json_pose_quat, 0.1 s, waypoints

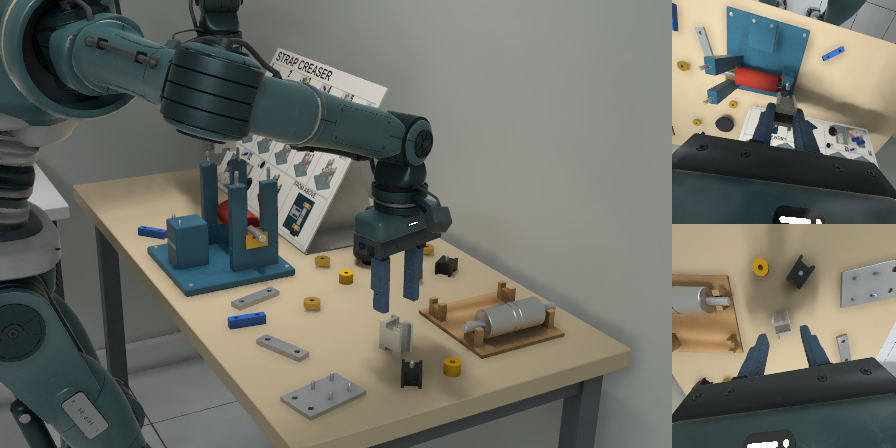R 369 -451 80, 1 0 -100, -97 -24 -1, 44. L 306 -20 207, -1 0 -100, 0 100 0, 25. Base. Camera -207 -1340 576, 45 82 -35, 88 -48 1
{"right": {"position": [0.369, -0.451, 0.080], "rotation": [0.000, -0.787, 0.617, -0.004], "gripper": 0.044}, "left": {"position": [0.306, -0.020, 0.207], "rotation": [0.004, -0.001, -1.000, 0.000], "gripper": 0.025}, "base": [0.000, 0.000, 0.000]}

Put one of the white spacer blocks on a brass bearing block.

{"left": {"position": [0.306, -0.020, 0.197], "rotation": [0.003, -0.002, -1.000, 0.001], "gripper": 0.017}, "base": [0.001, 0.001, 0.000]}
